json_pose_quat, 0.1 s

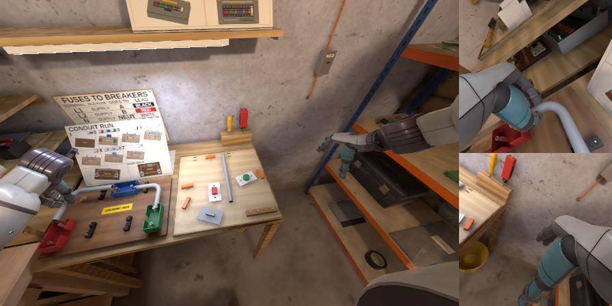R 501 -481 1064, 0 0 -100, 100 0 0, 119, tips 21 -14 152, 30 130 154, 6 130 155. L 528 607 953, 0 0 -100, 5 -100 0, 13, tips 22 -41 153, 34 -74 155, 9 -75 154. Base. Head -8 45. Camera 141 -11 1526, 70 -10 -71, -14 -99 0
{"right": {"position": [0.501, -0.481, 1.064], "rotation": [0.000, -0.707, -0.707, 0.000], "gripper": 0.119, "thumb": [0.021, -0.014, 0.152], "index": [0.030, 0.130, 0.154], "middle": [0.006, 0.130, 0.155]}, "left": {"position": [0.528, 0.607, 0.953], "rotation": [0.000, 1.000, 0.025, -0.002], "gripper": 0.013, "thumb": [0.022, -0.041, 0.153], "index": [0.034, -0.074, 0.155], "middle": [0.009, -0.075, 0.154]}, "base": [0.000, 0.000, 0.000], "head": [-0.136, 0.784]}

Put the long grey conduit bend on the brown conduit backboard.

{"right": {"position": [0.500, -0.481, 1.064]}, "left": {"position": [0.528, 0.608, 0.952], "rotation": [-0.005, 1.000, 0.029, -0.006], "gripper": 0.000, "thumb": [0.026, -0.071, 0.142], "index": [0.031, -0.058, 0.149], "middle": [0.008, -0.061, 0.148]}}
